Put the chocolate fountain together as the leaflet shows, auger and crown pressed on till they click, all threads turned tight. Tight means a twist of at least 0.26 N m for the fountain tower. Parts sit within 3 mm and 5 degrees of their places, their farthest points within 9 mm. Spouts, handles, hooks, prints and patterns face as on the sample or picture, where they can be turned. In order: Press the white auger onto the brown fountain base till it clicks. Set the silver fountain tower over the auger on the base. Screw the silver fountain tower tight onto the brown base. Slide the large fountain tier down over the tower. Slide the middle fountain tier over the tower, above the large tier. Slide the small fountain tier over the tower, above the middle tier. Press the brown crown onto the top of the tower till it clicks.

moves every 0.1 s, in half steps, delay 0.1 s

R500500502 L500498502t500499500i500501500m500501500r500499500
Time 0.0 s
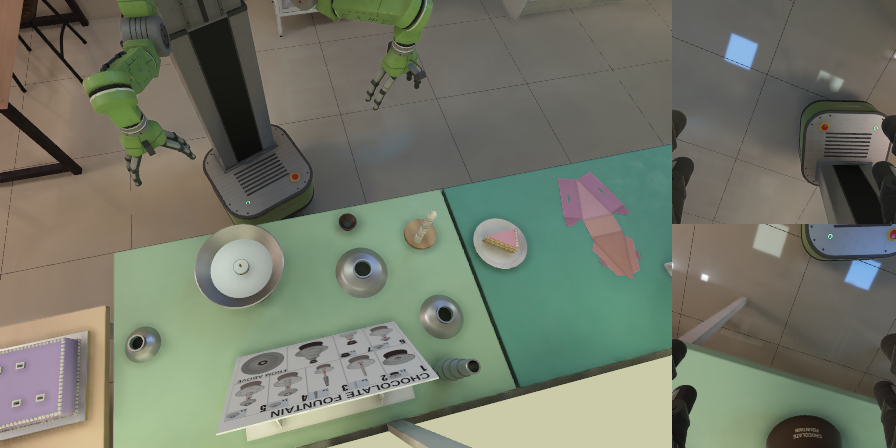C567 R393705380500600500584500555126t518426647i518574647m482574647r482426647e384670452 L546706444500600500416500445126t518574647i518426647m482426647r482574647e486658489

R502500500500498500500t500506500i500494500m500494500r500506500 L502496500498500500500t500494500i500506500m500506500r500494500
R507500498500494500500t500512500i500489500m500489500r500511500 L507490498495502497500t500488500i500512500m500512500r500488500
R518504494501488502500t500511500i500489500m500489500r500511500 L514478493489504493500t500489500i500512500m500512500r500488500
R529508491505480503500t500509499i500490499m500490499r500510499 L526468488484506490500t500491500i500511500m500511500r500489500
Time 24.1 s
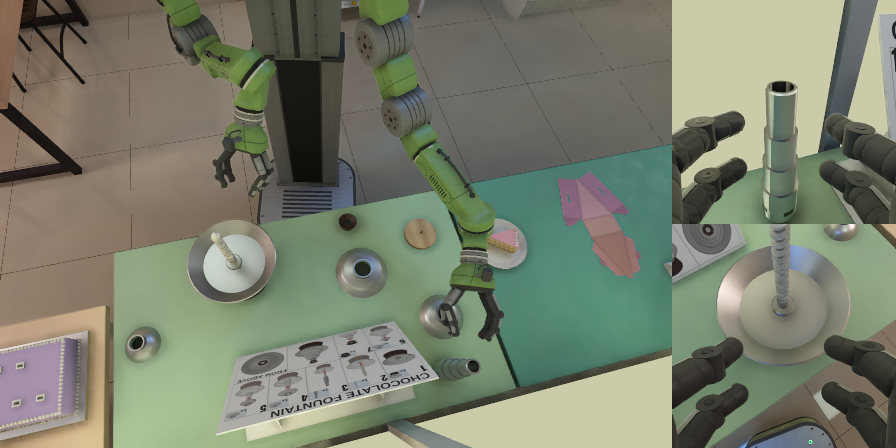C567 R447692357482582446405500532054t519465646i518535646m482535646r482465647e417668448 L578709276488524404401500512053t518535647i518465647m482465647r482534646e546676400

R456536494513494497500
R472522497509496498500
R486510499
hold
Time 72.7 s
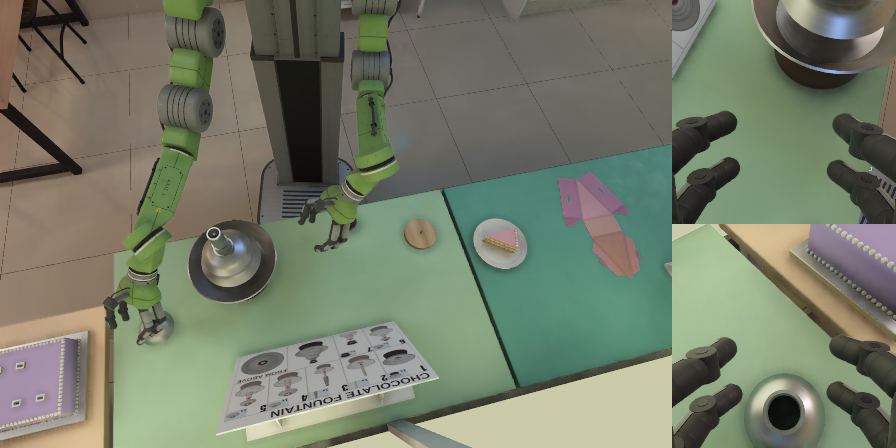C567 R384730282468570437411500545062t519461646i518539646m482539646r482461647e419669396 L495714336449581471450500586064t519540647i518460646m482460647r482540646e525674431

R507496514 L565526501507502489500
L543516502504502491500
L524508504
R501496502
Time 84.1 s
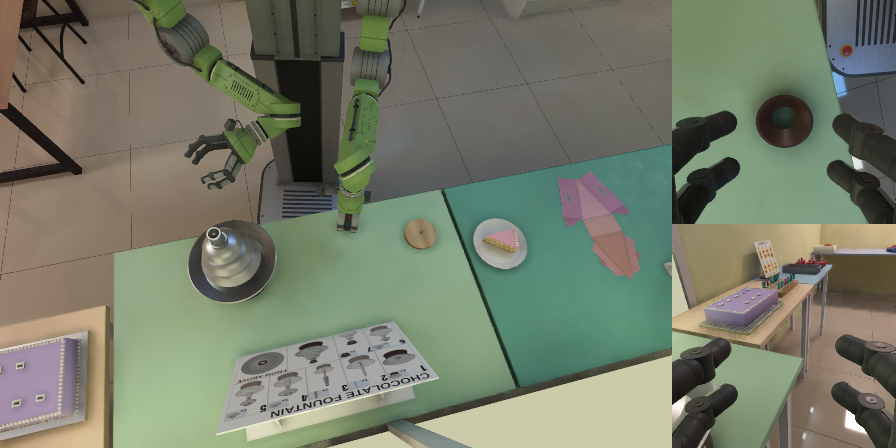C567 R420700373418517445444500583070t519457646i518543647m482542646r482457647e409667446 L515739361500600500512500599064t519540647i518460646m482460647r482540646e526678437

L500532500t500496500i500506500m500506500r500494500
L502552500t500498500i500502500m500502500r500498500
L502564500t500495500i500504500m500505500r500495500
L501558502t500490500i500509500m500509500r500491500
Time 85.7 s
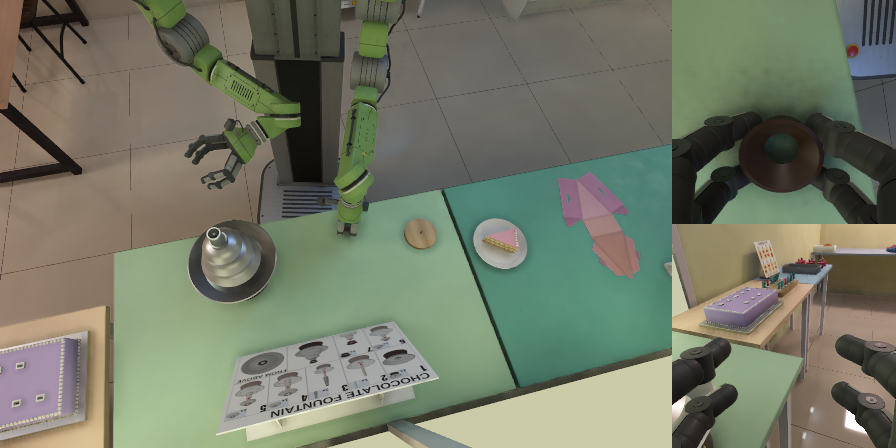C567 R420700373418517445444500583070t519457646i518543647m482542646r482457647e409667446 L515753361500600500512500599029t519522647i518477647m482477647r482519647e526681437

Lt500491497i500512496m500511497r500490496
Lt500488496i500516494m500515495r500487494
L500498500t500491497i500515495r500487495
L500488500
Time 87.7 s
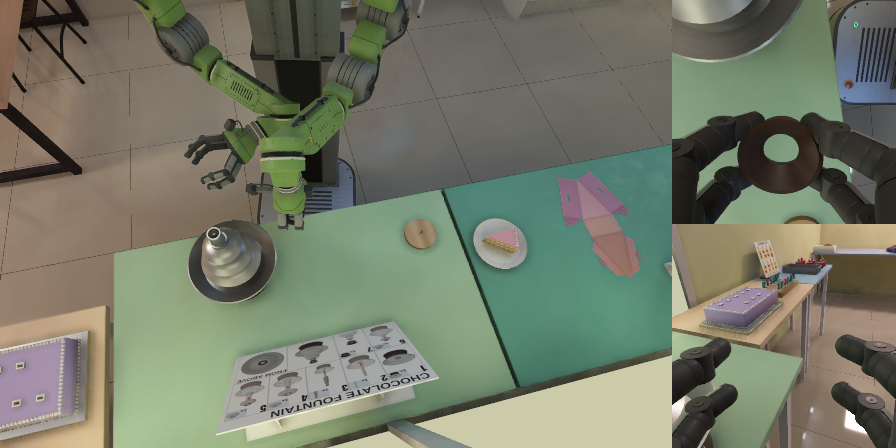C567 R420700373418517445444500583070t519457646i518543647m482542646r482457647e409666446 L477701342500600500503500600022t519518646i518479646m482480646r482516646e513660409

L419426462500494502500
L418426464500496502500
L419426462498496501500
L417434461498494501500
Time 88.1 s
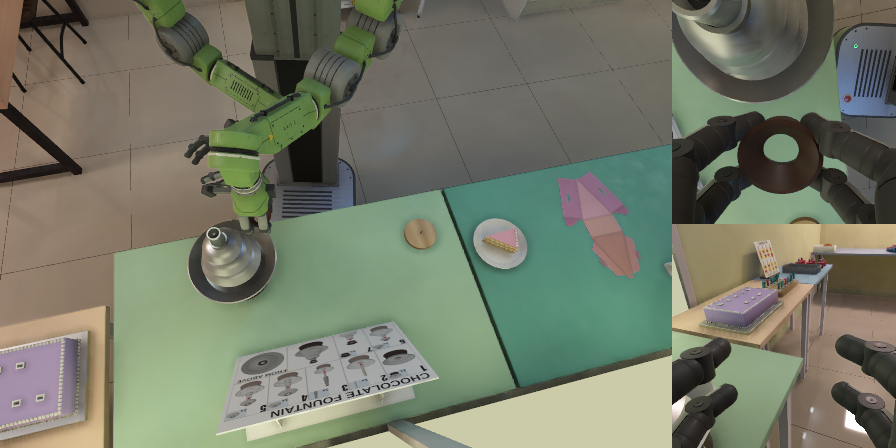C567 R420700373418517445444500583070t519457646i518543647m482542646r482457647e409666446 L460685334500600501499499600022t519518646i518479646m482480646r482516646e502647397

Re500502500 L415446459500494502500e440426449
R501498502 L419468462500494502500
L430488467
L457508481498498501500
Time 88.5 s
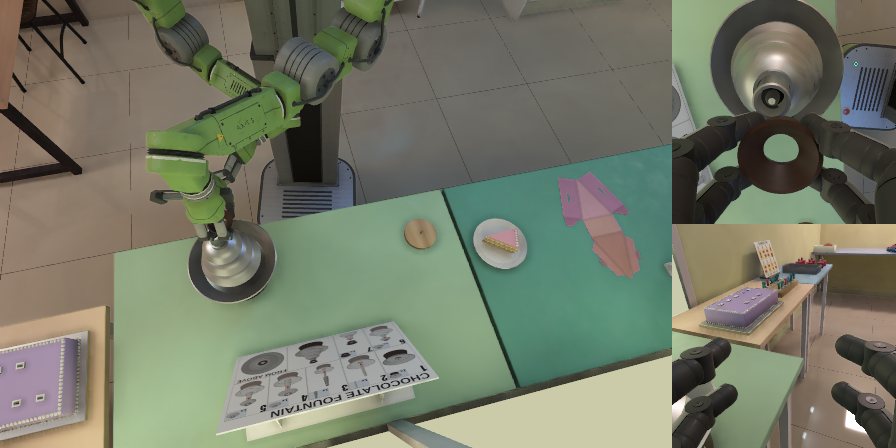C567 R420700373418518445444500583070t519457646i518543647m482542646r482457647e409666446 L442676326500600501495499600022t519518646i518479646m482480646r482516646e489632386

L481514491498498501500
L498514500
hold
hold
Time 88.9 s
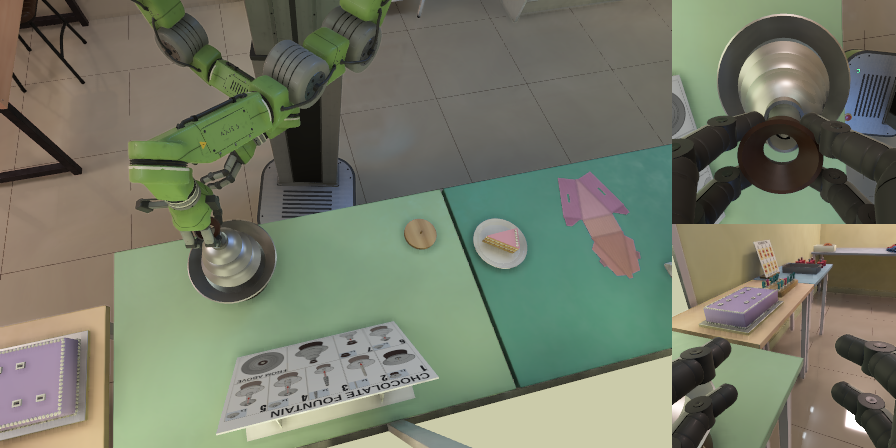C567 R420700373418518445444500583070t519457646i518543647m482542646r482457647e409666446 L438679323500600500494500600022t519518646i518479646m482480646r482516646e485630383

hold
hold
hold
L503498503
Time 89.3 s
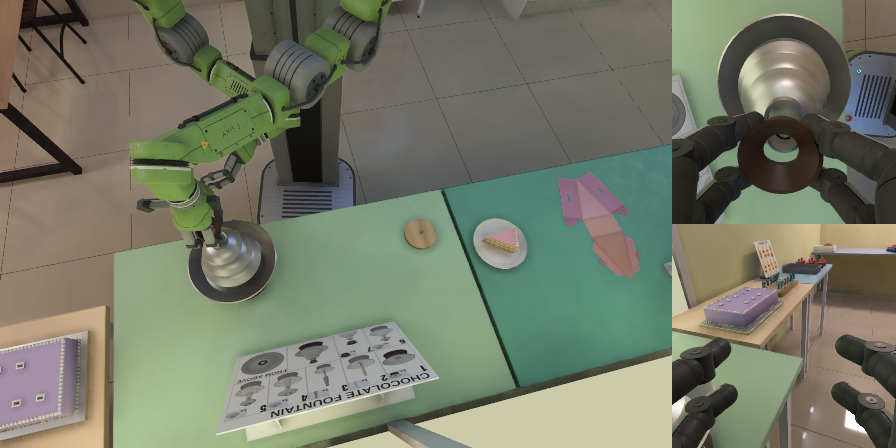C567 R420700373418518445444500583070t519457646i518543647m482542646r482457647e409666446 L438679323500600500494500600022t519518646i518479646m482480646r482516646e485631383

hold
hold
hold
hold
L503506505498500501500t500488495i500521491m500518493r500483493
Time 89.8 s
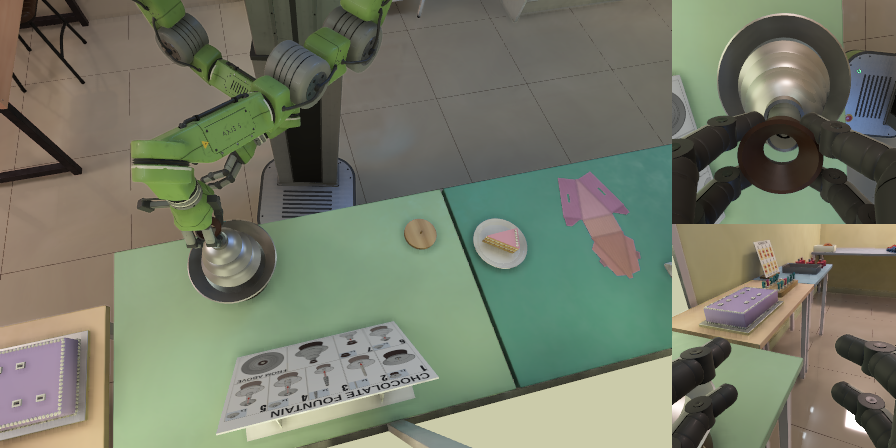C567 R420700373418518445444500583070t519457646i518543647m482542646r482457647e409666446 L438679323500600500494500600022t519518646i518479646m482480646r482516646e485631383

L504512507496500501500t500480491i500531485m500528487r500473487
L506516508496500501500
L505514505t499485494i500525489m500522491r500479491
L503516503
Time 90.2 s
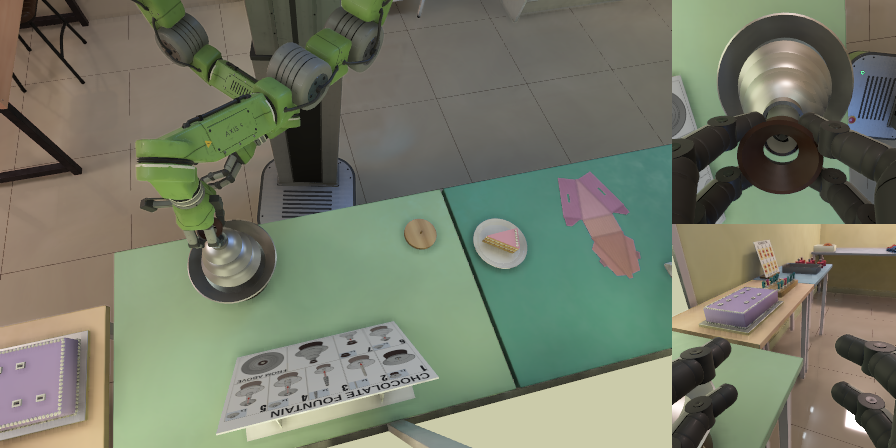C567 R420700373418518445444500583070t519457646i518543647m482542646r482457647e409666446 L438681324499600498494502600020t519517645i518480646m482481645r482515645e486634385

L501516502
L502522500t499484494i500527488m500524490r500477490
L502526500t499486494i500525489m500522491r500479491
L504526501t500483493i500528487m500525489r500476489
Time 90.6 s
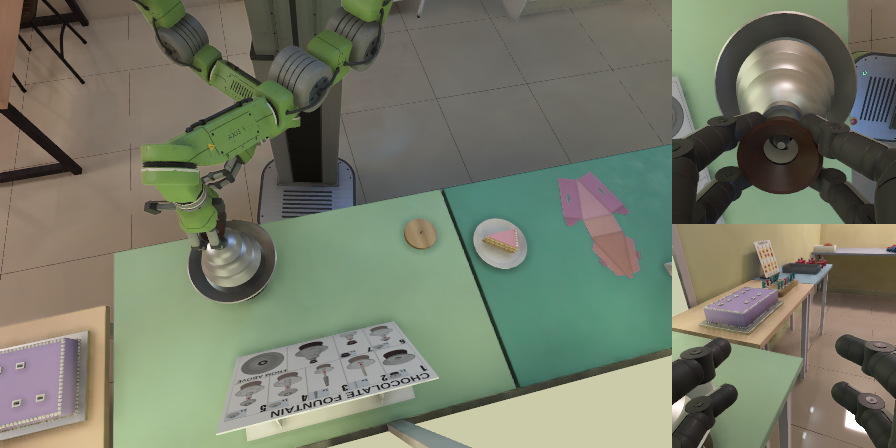C567 R420700373418518445444500583070t519457646i518543647m482542646r482457647e409666446 L438685324499600498494502600021t519517645i518480646m482481645r482516645e486636385

L504534501t500480491i500531485m500528487r500472486
L502538500t500478490i500533484m500531485r500469484
L502540500
hold
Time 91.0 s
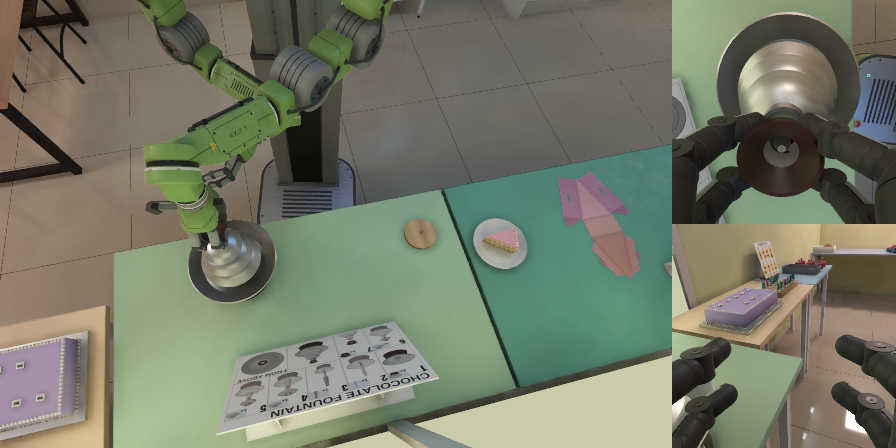C567 R421700374418517445444500583070t519457646i518543647m482542646r482457647e409666446 L438685324498600496494504600019t519516645i518480645m482482645r482515645e486637385

L504536501
L504522501
L503508503
L503506503
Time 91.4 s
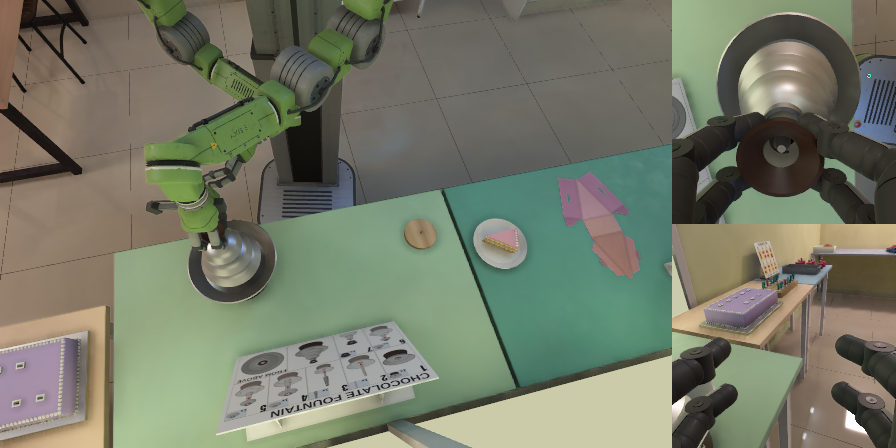C567 R420700374418517445444500583070t519457646i518543647m482542646r482457647e409666446 L439685324498600496494504600019t520516645i518480645m482482645r482515645e486637385

L503506503
hold
hold
L503500503
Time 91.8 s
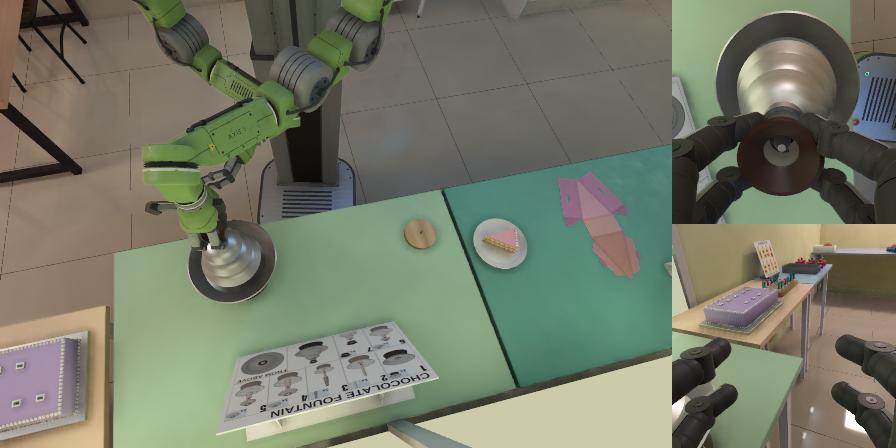C567 R420700373418518445444500583070t519457646i518543647m482542646r482457647e409666446 L439685324499600497494503600020t520516645i518480645m482482645r482515645e486636385

L503496503
L503496503
hold
hold
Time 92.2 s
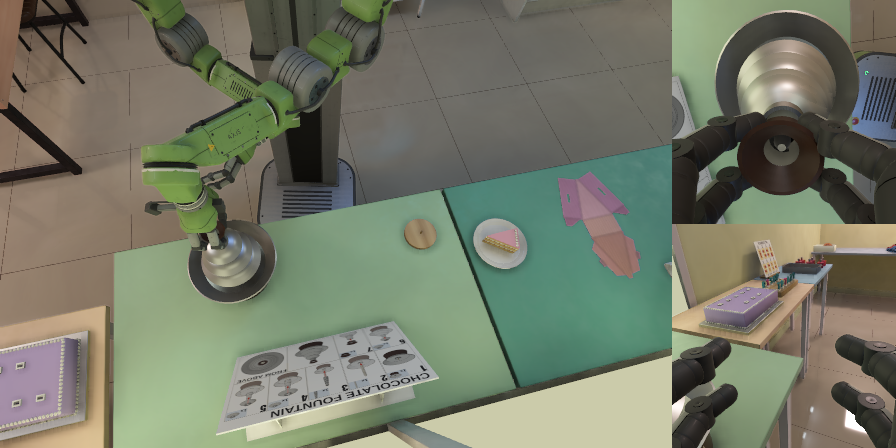C567 R420700373418518445444500583070t519457646i518543647m482542646r482457647e409666446 L439685324500600497494503600020t520516645i518480645m482482645r482515645e486636385

hold
L503498503t499484493i500526489m500524490r500476489
L503500503t500494498i500509497m500508497r500491497
Lt500501500i500500501m500499500r500501500
Lt500501500i500499500
Lt500502500i500499500m500499500r500501500
Lt500502500i500499500m500499500r500502500
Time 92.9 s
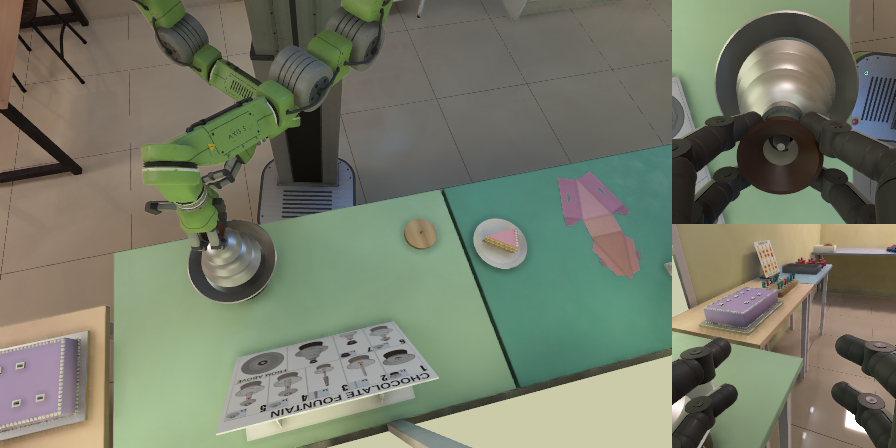C567 R420700373418518445444500583070t519457646i518543647m482542646r482457647e409666446 L439685324499600497494503600024t520518646i518478646m482479645r482517645e486636385

Lt500506500i500495500m500495500r500507500
Lt499514500i500487500m500487500r500516500
Li500486500m500485501r500514501
Lt499508501i500492500m500492501
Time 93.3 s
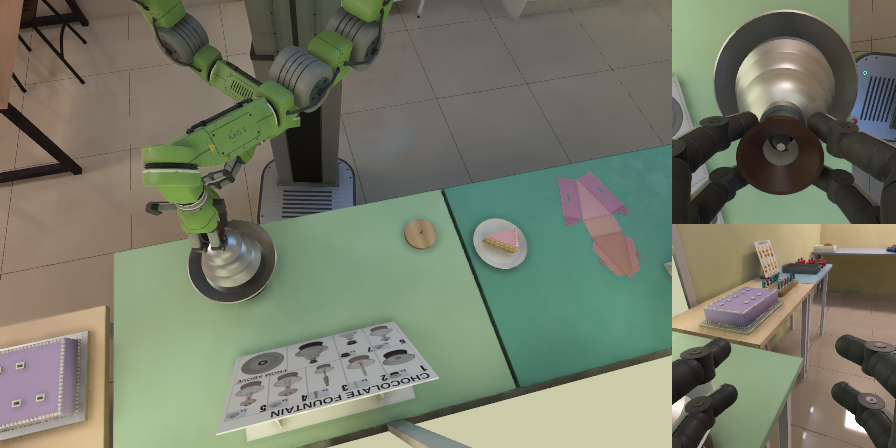C567 R420700373418518445444500583070t519457646i518543647m482542646r482457647e409666446 L439685324499600498494502600036t520525646i518473646m482474646r482524646e486636385

L501496502i500499501
L501488502499500504500t500505500i500497500m500496500r500506500
L503476503498500508500t500505500i500497500m500496500e508504502
L516458502499500512500
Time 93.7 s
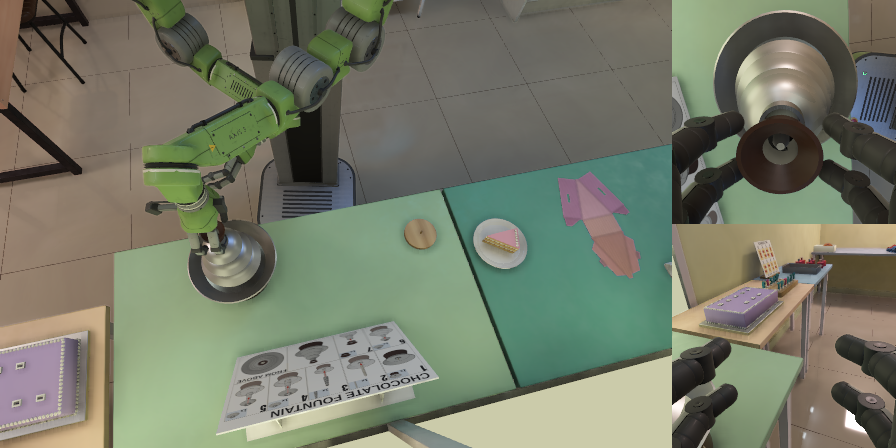C567 R420700373418518445444500583070t519457646i518543647m482542646r482457647e409666446 L439684324498600498494502600053t519534647i518465647m482466646r482534646e487636385

L533448502500502516500
L565460501
L594484502
L597496501500500500500
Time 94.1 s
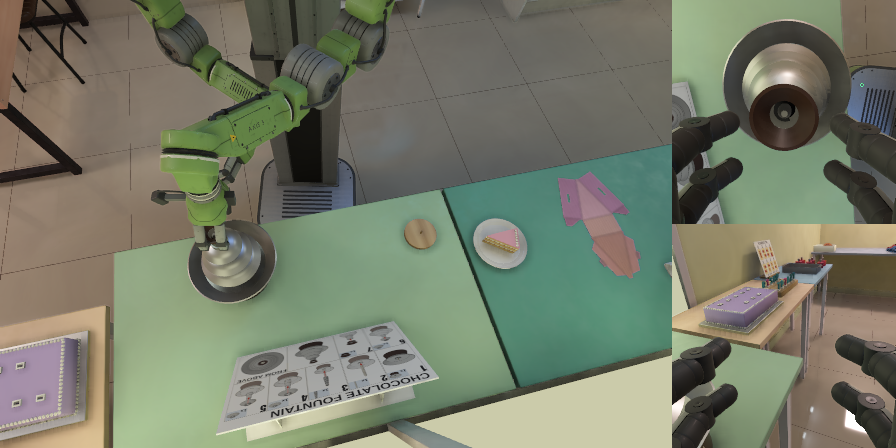C567 R420700373418518445444500583070t519457646i518543647m482542646r482457647e409667446 L445676324489599497494503600060t519538647i518462646m482462646r482538646e493636387

L582498499
L558500500
L537500501
hold
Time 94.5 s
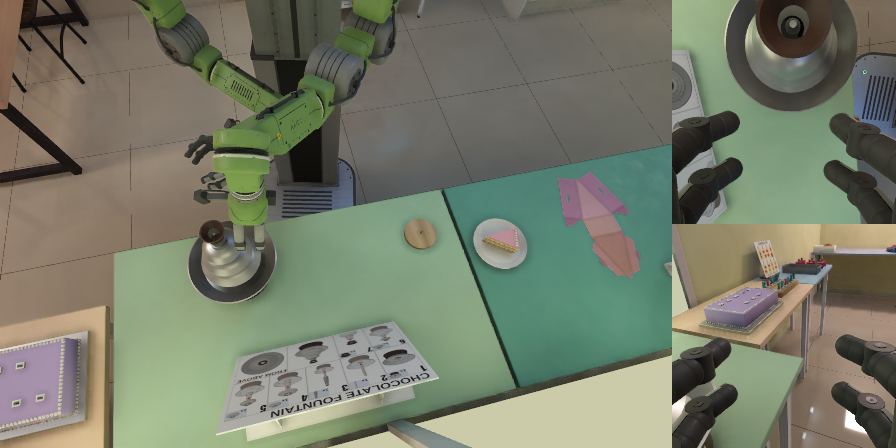C567 R420700373418517445444500583070t519457646i518543647m482542646r482457647e409667446 L462675324489599497494503600060t519538647i518462646m482462646r482538646e502638391

L505500503
hold
hold
hold
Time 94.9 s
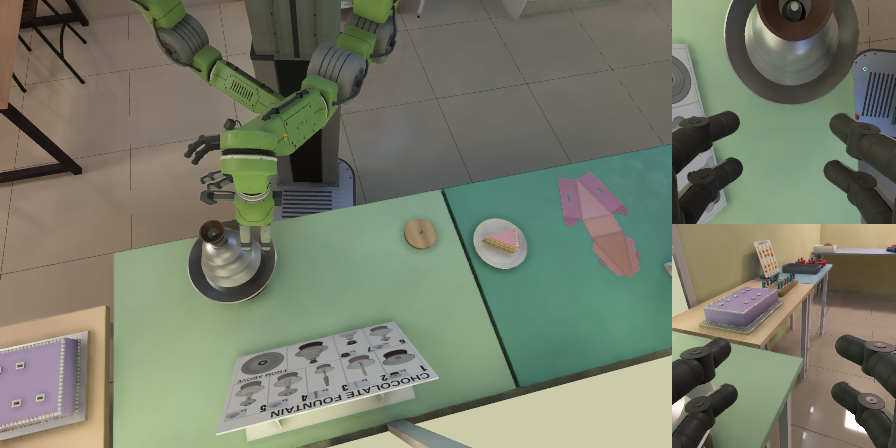C567 R420700373418518445444500583070t519457646i518543647m482542646r482457647e409667446 L464675324489599497494503600060t519538647i518462646m482462646r482538646e503638391

hold
hold
hold
hold
